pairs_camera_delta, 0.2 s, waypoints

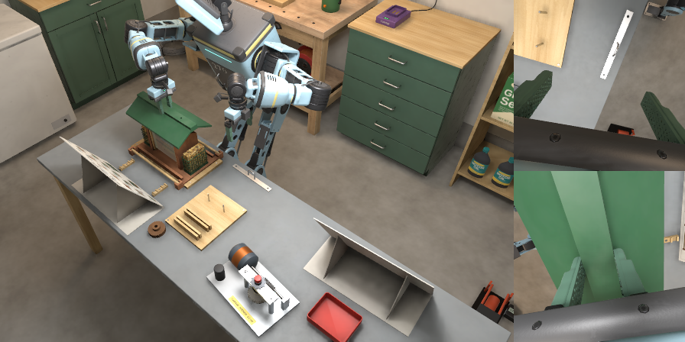R -391 -269 1895, 2 70 72, -67 54 -51, 36. L -66 -160 1727, 3 70 72, 61 -58 54, 110. Base. Camera 1440, -3 -70 -72

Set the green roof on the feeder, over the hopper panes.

R: position x=+2 y=+29 z=+31 rotation rx=+0.1 ry=+0.4 rz=+0.3 grip=-10 | L: position x=+0 y=+0 z=+0 | base forward=+1 left=+0 turn_left=+0.0
